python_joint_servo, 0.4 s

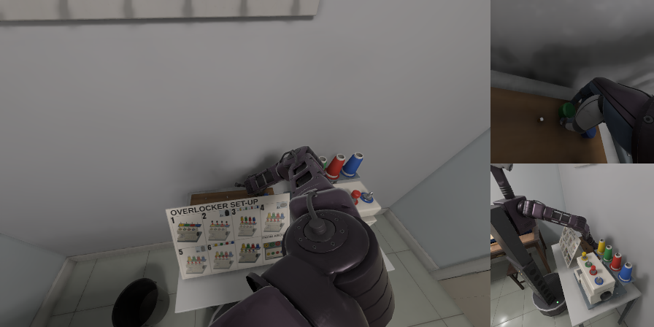R joints 52 56 -108 72 31 -53 130, 415 -454 22, 0 0 -100, 34 -94 0, 14, tips 13 20 105, 12 57 106, 5 37 62, -9 34 55, -18 33 50. Torso joints 769. Base. Head -45 46. Camera 108 -60 751, 49 -49 -72, -71 -71 0
arm.servo_j([0.906, 0.977, -1.877, 1.253, 0.546, -0.919, 2.277])
arm.gripper.move(0.014)
arm.move_thumb(0.013, 0.020, 0.105)
arm.move_index(0.012, 0.057, 0.106)
arm.move_middle(0.005, 0.037, 0.062)
arm.move_ring(-0.009, 0.034, 0.055)
arm.move_little(-0.018, 0.033, 0.050)
torso.move(0.769)
base.move(0.000, 0.000, 0.000)
head.move(-0.785, 0.804)

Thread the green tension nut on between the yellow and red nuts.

arm.servo_j([0.917, 1.001, -1.877, 1.292, 0.539, -0.931, 2.273])
arm.gripper.move(0.000)
arm.move_thumb(0.014, 0.027, 0.103)
arm.move_index(0.014, 0.051, 0.104)
arm.move_middle(0.005, 0.037, 0.059)
arm.move_ring(-0.009, 0.034, 0.053)
arm.move_little(-0.017, 0.033, 0.048)
head.move(-0.782, 0.804)
